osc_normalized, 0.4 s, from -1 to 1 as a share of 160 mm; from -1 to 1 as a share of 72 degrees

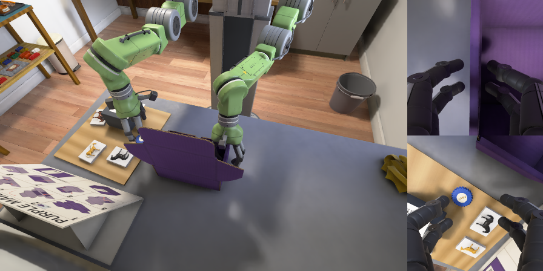R 564 -194 121, 0 0 -100, 87 50 0, 69, tips 18 -43 147, 18 42 147, -18 42 146, -18 -43 147. L 568 106 40, 38 8 -92, 3 -100 -8, 31, tips 18 23 146, 18 -23 147, -18 -23 146, -18 23 146. Base. Camera 896 162 645, -55 -21 -81, -30 95 -4

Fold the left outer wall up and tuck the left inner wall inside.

[0.000, 0.000, 0.000, 0.000, 0.000, 0.000, -0.10, 0.000, 0.000, 0.000, 0.000, 0.000, 0.000, 0.000, 0.000, 0.000, 0.000, 0.000, 0.000, -0.011, -0.006, 0.215, -0.038, 0.034, 0.000, 0.51, 0.000, 0.000, 0.000, 0.000, 0.000, 0.000, 0.000, 0.000, 0.000, 0.000, 0.000, 0.000, 0.000, 0.000, 0.000]
